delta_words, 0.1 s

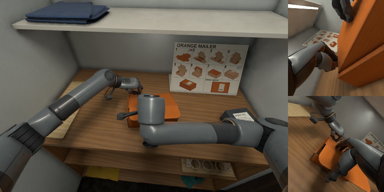R -5 457 345, -1 99 11, -6 -11 99, 96, tips 17 -14 121, 29 106 123, 6 107 124, -18 107 121. L -35 519 526, 31 92 25, -93 35 -14, 0, tips 16 -45 122, 24 -52 125, 6 -49 123, -13 -42 59. Base. Head 0 46. Camera 597, 0 72 70, 100 0 0

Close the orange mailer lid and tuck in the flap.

R down 2 tipaway 0 close 9t501504501i499495501m500498501r500500500 L near 1 tipaway 0 open 1t504479489i499515493m500510494r500499497 B500500500
